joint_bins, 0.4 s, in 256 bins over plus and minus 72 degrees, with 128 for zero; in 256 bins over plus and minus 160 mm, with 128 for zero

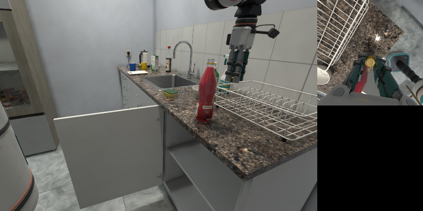R joints 50 60 107 0 90 -117, 573 -632 1145, 0 1 -100, -92 38 0, 29. Torso joints 296. Camera -54 -575 1259, 86 34 -39, 37 -93 0

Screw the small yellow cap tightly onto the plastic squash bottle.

124 119 114 128 128 81 0 128
